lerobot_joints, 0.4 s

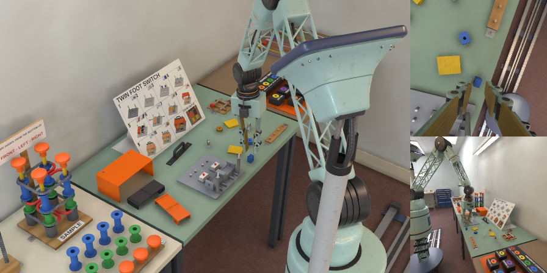R joints 37 41 115 -8 30 50, 548 -413 75, -12 1 -99, -98 -18 12, 32. Torso joints 154. Base. Camera -325 1177 1443, 46 -66 -59, -82 -57 1
{"j1.pos": 36.6, "j2.pos": 41.2, "j3.pos": 114.5, "j4.pos": -7.7, "j5.pos": 30.3, "j6.pos": 50.1, "grip.pos": 18, "t1.pos": 153.8, "forward.pos": 0.0, "left.pos": 0.0, "turn_left.pos": 0.0}

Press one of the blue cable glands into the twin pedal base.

{"j1.pos": 38.4, "j2.pos": 40.1, "j3.pos": 118.7, "j4.pos": -1.6, "j5.pos": 22.1, "j6.pos": 54.2, "grip.pos": 18, "t1.pos": 153.8, "forward.pos": 0.1, "left.pos": -0.1, "turn_left.pos": 0.0}
